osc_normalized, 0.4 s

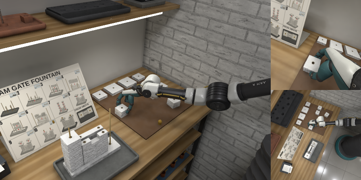R 589 -561 839, 28 25 -93, 66 -75 0, 49, tips 15 16 124, 23 80 125, 6 80 125, -10 40 62, -21 40 56. Base. Camera 631 341 1575, -9 -82 -56, -100 7 6

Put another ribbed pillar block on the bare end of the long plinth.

[-0.001, 0.003, 0.140, 0.000, 0.000, 0.000, 0.30, 0.000, 0.000, 0.000, 0.000, 0.000, 0.000, 0.001, 0.000, 0.004, 0.001, 0.000, -0.017, -0.003, -0.001, -0.010, 0.000, 0.000, 0.000]
